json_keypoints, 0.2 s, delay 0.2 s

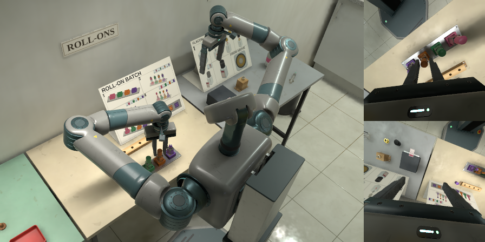R 454 -484 1117, 0 -1 -100, 0 100 -1, 128. L 402 -63 883, 0 0 -100, 58 81 0, 33. Base. Camera -239 694 2137, 40 -56 -72, -78 -63 6
{"right": {"points": [453.5, -483.6, 1236.7, 453.7, -558.4, 1117.2, 453.6, -410.4, 1116.3]}, "left": {"points": [401.8, -62.8, 1003.4, 417.3, -41.9, 883.3, 386.7, -84.6, 883.5]}, "base": [0.0, 0.0, 0.000]}

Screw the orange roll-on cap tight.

{"right": {"points": [453.6, -483.6, 1236.9, 453.8, -558.4, 1117.4, 453.6, -410.4, 1116.4]}, "left": {"points": [401.9, -63.6, 1004.1, 391.1, -39.6, 884.1, 413.3, -87.3, 884.1]}}
